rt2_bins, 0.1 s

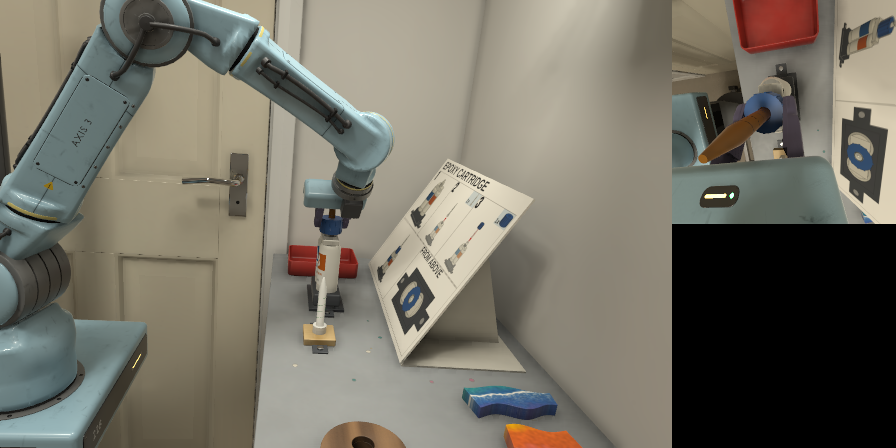R 542 166 1006, -4 58 -81, 100 6 -1, 38. Camera 434 -650 1222, 11 96 -26, 99 -9 9

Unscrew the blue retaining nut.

0 127 131 128 128 129 165 255
